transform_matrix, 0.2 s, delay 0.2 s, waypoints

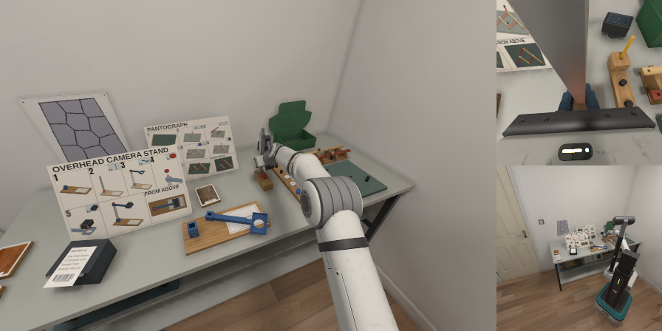R 598 671 93, 32 64 -70, 90 -44 0, 20. Base. Head 42 36. Camera -11 209 635, 60 54 -59, 67 -74 0
matrix: 0.312 0.896 0.317 0.598 0.630 -0.445 0.637 0.671 0.711 0.001 -0.703 0.093; gripper: 0.020
base: 0.000 0.000 0.000
head: 0.731 0.627

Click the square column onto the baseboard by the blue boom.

matrix: 0.314 0.896 0.315 0.597 0.632 -0.444 0.635 0.671 0.709 0.000 -0.705 0.130; gripper: 0.000
head: 0.728 0.626
